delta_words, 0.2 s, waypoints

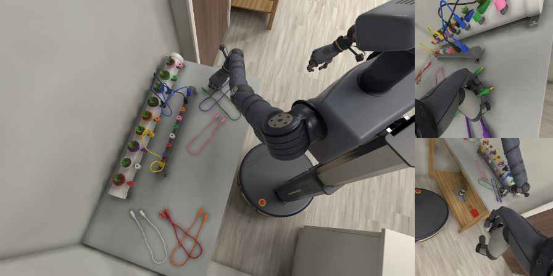R 473 966 677, 0 100 0, -98 0 -21, 12, tips 18 28 107, 18 66 108, 6 44 74, -10 41 66, -21 39 60. L -8 1109 694, 0 100 0, 86 0 51, 0, tips 18 -36 105, 19 -57 107, 7 -44 69, -10 -40 62, -21 -39 56. Base. Camera 1106, -5 94 33, 100 5 0

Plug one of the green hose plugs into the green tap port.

R close 1t500500500i500500500m500500500r500500500l500500500 L right 0t502485492i504516491m500500497r500500497l500500498
